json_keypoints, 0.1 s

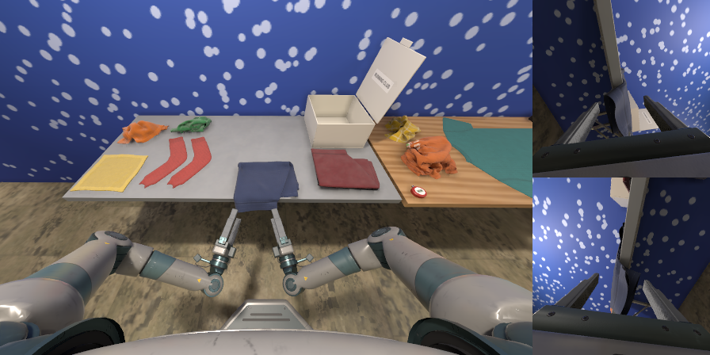R 513 -35 -23, 95 26 15, 15 0 -99, 103. L 511 130 -23, 95 -26 15, -15 0 99, 103. Base. Head 0 49. Camera 132 0 670, 66 0 -75, 0 -100 0
{"right": {"points": [398.3, -65.9, -41.1, 503.4, -34.7, 37.4, 522.3, -35.1, -84.2]}, "left": {"points": [396.5, 161.2, -40.9, 501.7, 130.1, 37.7, 520.4, 129.9, -84.0]}, "base": [0.0, 0.0, 0.000], "head": [0.001, 0.849]}

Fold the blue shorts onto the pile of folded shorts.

{"right": {"points": [420.1, -61.5, -39.8, 524.7, -30.3, 39.4, 544.4, -30.7, -82.0]}, "left": {"points": [418.4, 156.6, -40.8, 522.9, 125.5, 38.6, 542.7, 125.3, -83.0]}, "base": [0.0, -0.1, 0.000]}
